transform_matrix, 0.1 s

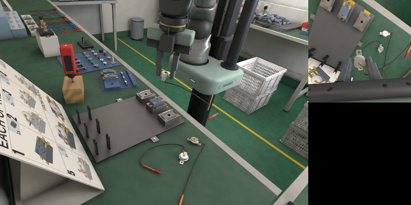R 451 268 251, 1 0 -100, -59 81 -1, 29. Base. Camera 772 632 503, -50 -63 -60, -82 57 8
matrix: -0.807 -0.590 0.010 0.451 -0.590 0.807 -0.002 0.268 -0.006 -0.007 -1.000 0.251; gripper: 0.029
base: 0.000 0.000 0.000

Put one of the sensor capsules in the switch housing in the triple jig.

matrix: -0.890 -0.457 0.002 0.431 -0.457 0.890 -0.014 0.239 0.004 -0.013 -1.000 0.260; gripper: 0.020
